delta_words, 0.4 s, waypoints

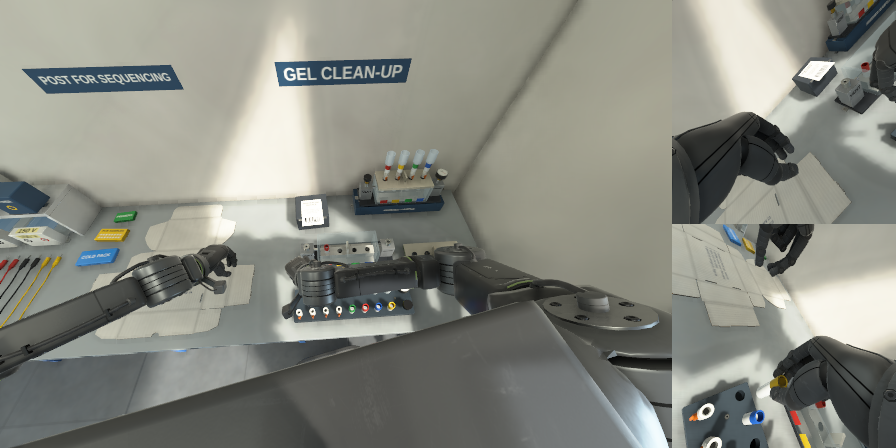R -102 605 216, 0 100 0, -61 0 79, 10, tips 12 27 104, 20 50 106, 5 51 105, -8 34 51, -18 33 47. L -277 551 230, 0 100 0, -6 0 -100, 12, tips 12 -27 105, 20 -52 105, 6 -51 105, -8 -34 55, -18 -33 50. Base. Head -14 56. Camera 1531, 0 83 56, 100 0 0

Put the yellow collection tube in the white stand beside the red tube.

R right 67 up 26 away 80 cw 12 close 10t500507498i499496499m500497499r500501497l501501498 L away 1 open 1t500500500i500499500m500499500r500500499l500500500
